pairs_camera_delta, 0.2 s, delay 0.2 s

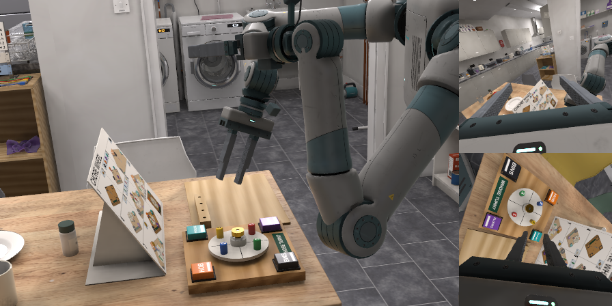R 0 60 1464, -30 95 10, -86 -23 -46, 42. L -19 -212 1197, -66 -7 75, 75 -16 64, 128. Base. Camera 738, -6 -94 -33

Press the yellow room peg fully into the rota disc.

R: position x=-7 y=+19 z=-4 rotation rx=+6.4 ry=-13.4 rz=-5.7 grip=-4 | L: position x=+0 y=+0 z=+0 rotation rx=-0.1 ry=+0.0 rz=+0.0 | base forward=+0 left=+0 turn_left=+0.0
